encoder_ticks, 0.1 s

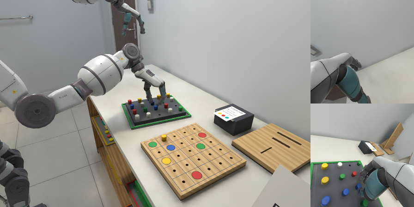R joints 33 19 -9 90 -13 -96 68, 711 -404 74, 0 1 -100, 40 -92 0, 22, tips 21 37 153, 33 79 155, 9 79 154. L joints 102 22 -95 76 59 -65 63, 879 -3 341, 0 0 -100, -100 0 0, 119, tips 22 14 152, 30 -130 154, 6 -130 154. Torso joints 548. Camera 174 -1078 512, 55 69 -47, 77 -64 -3
2420,2268,1940,3075,1899,955,2824,22,21,37,153,33,79,155,9,79,154,3205,2296,965,2918,2717,1304,2767,119,22,14,152,30,-130,154,6,-130,154,548

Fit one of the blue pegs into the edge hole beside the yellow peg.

2415,2265,1940,3062,1896,971,2830,21,22,37,153,33,79,155,9,79,154,3205,2296,965,2917,2717,1304,2767,119,22,14,152,30,-130,154,6,-130,154,548
